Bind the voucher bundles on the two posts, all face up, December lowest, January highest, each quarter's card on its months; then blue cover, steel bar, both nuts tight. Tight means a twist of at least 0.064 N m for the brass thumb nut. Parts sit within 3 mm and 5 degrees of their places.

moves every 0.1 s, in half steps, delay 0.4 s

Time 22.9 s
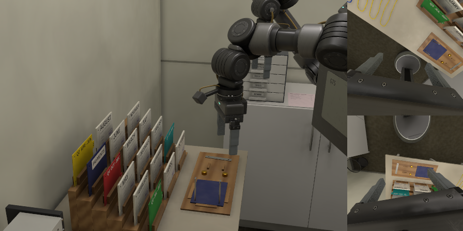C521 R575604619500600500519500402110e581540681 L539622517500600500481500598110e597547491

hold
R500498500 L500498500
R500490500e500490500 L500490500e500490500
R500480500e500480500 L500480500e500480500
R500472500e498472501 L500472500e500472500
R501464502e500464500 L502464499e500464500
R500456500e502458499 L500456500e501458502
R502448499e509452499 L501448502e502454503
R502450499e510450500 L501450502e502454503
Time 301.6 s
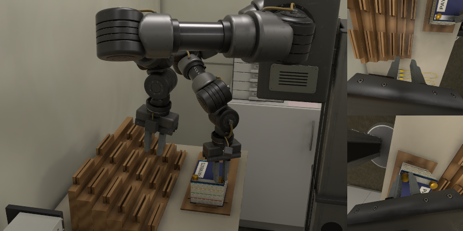C521 R540674558500600500403500475019e510585606 L489637533489599510593514466028e478540476

R503500500500610500500
R503500500500610500500e500500500
R503500500500612500500e500498500
R503500500500612500500e500498500
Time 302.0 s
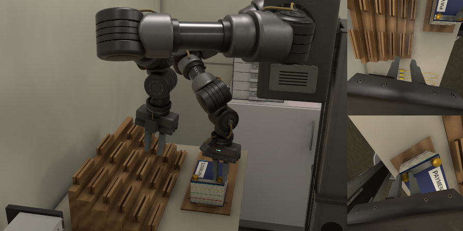C521 R540674558500600500411500545019e510585606 L489637533489599510593514466028e478540476

R503500500500612500500e499496498
R503500500500610500500
R503500500500612500500e500500500
R502500499500612500500e499498498
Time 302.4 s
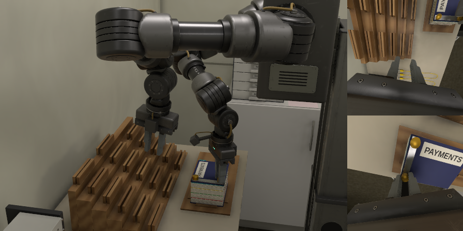C521 R540674558500600500481500598019e510585606 L489637533489599510593514466028e478540476

R502500499500610500500e499498498
R502500499500610500500e499498498
R502500499500612500500
R502500499500610500500e502502499
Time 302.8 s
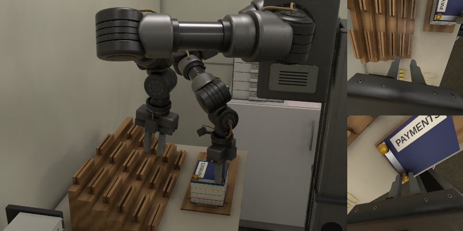C521 R540674558500600500560500580019e510585607 L489637533489599510593514466028e478540476

R502500499500610500500e499496498
R502500499500612500500
R500500500500610500500e503510505
R499500498500586500500e498494497
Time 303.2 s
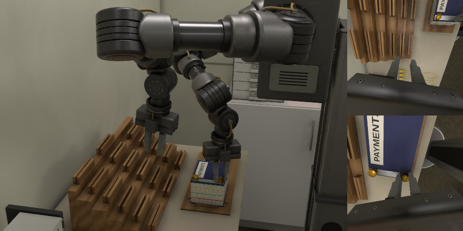C521 R540675558500600500599500510019e510586607 L489637533489599510593514466028e478540476

R499500498500544500500
hold
hold
R500500500500500500510
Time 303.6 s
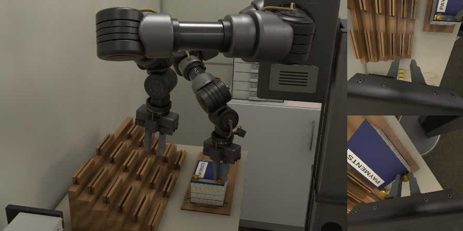C521 R540675558500600500576500435019e510587608 L489637533489599510593514466028e478540476

R500500500500500500507
hold
hold
R500500500500492500500
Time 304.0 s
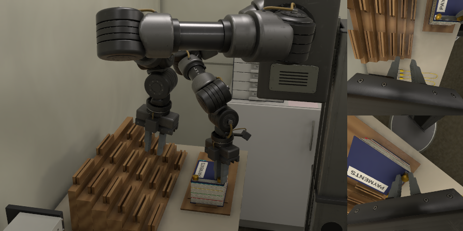C521 R540675558500600500562500421019e510586607 L489637533489599510593514466028e478540476

R500500500500454500500
R500498500500412500500e492476486
R500498500500394500500
R500500500500388500500e496484491
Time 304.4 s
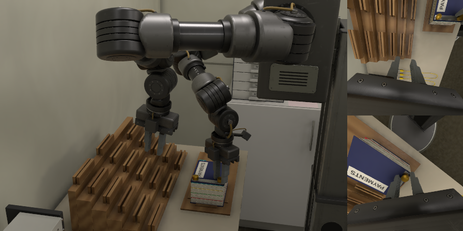C521 R540675558500600500561500421026e510586607 L489637533489599510593514466028e478540476

R500500500500388500500e500496497
R500500500500390500500
R501500502500390500500e501504502
R501500502500388500500
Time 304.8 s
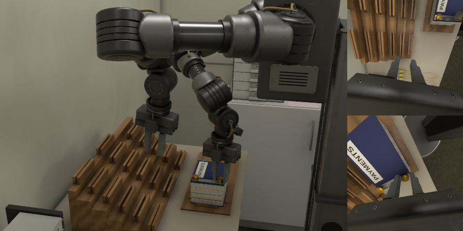C521 R540674558500600500593500463026e509582605 L489637533489599510593514466028e478540476

R500500500500388500500e501506504
R499500498500390500500
R500500500500390500500e498494497
R500500500500390500500e500502503
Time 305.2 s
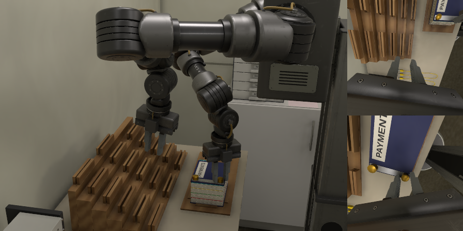C521 R540674558500600500590500543026e509581604 L489637533489599510593514466028e478540476

R501500502500390500500
R501500502500390500500e501502502
R500500500500388500500
R500500500500390500500e500502503
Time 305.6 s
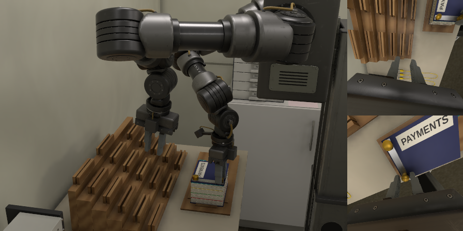C521 R540675558500600500529500596026e509581604 L489637533489599510593514466028e478540476

R500498500500390500500e499504506
R502500499500390500500
R500500500500388500500e500502503
R500500500500388500500
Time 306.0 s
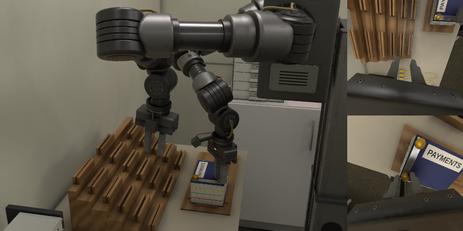C521 R540675558500600500450500586026e509581604 L489637533489599510593514466028e478540476

R500500500500390500500e500506507
R500500500500390500500
R500500500500390500500e500502503
R500500500500388500500e500502503
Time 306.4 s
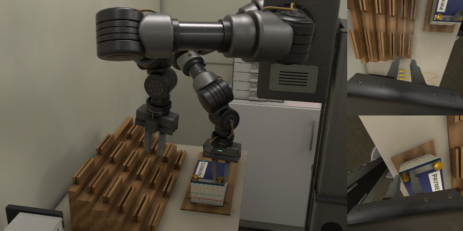C521 R540675558500600500402500522026e509581604 L489637533489599510593514466028e478540476

R501500502502388499500e500502503
R500500500500390500500e500502503
R500500500500388500500
R500500500500396500500
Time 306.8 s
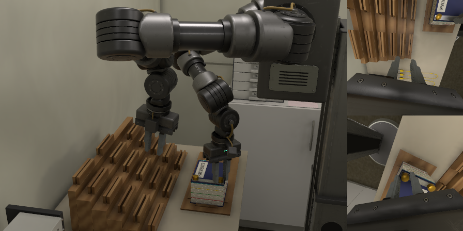C521 R540675558499600500417499444026e509581604 L489637533489599510593514466028e478540476

R500498500500434500500
hold
hold
R501500502500500500474
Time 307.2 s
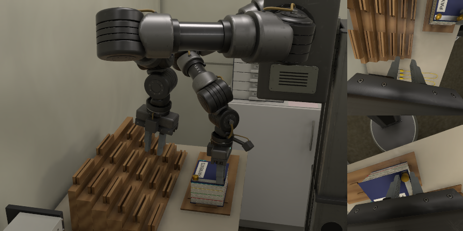C521 R540675558500600500485500401026e509580604 L489637533489599510593514466028e478540476

hold
R500500500
hold
R500500500500508500500
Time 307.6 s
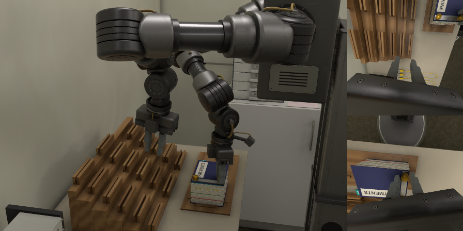C521 R540674558500600500514500401026e508578603 L489637533489599510593514466028e478540476

R500500500500546500500
R500500500500588500500
R500500500500606500500
R500500500500610500500
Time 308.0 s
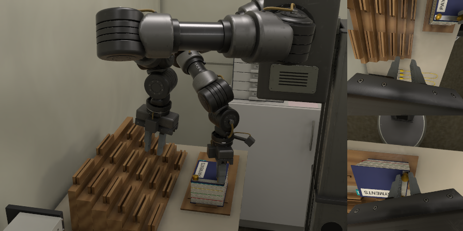C521 R540674558500600500514500401019e508578603 L489637533489599510593514466028e478540476

R500500500500610500500
R500500500500612500500e503512508
R501500502500610500500
R501500502500612500500e502506506
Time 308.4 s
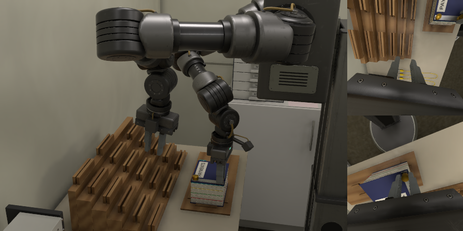C521 R540674558500600500462500407019e509582605 L489637533489599510593514466028e478540476

R501500502500610500500e499496498
R501500502500610500500
R501500502500610500500e497496500
R501500502500610500500e499496498
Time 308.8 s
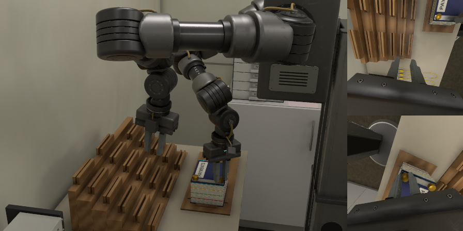C521 R540674558500600500406500465019e510586606 L489637533489599510593514466028e478540476

R501500502500612500500e501502502
R501500502500610500500e500498500
R501500502500612500500
R501500502500612500500e499496496
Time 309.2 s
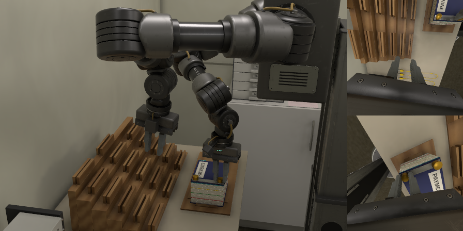C521 R540675558500600500410500545019e510586606 L489637533489599510593514466028e478540476

R501500502500612500500e498494497
R503500500500610500500e499496496
R503500500500610500500e500500497
R502500499500612500500
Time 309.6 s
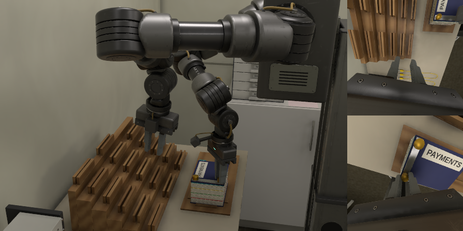C521 R540675558500600500472500596019e510586607 L489637533489599510593514466028e478540476

R502500499500612500500e502500499
R502500499500610500500e500498497
R502500499500610500500e499496498
R502500499500610500500e499498498
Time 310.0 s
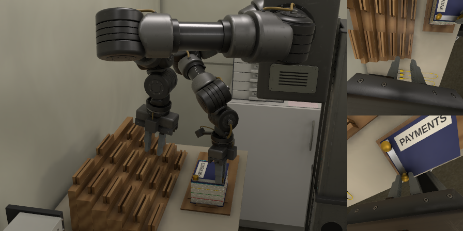C521 R540675558500600500551500586019e510585607 L489637533489599510593514466028e478540476

R500500500500612500500
R500500500500612500500e502502499
R500500500500610500500e500498497
R500500500500602500500
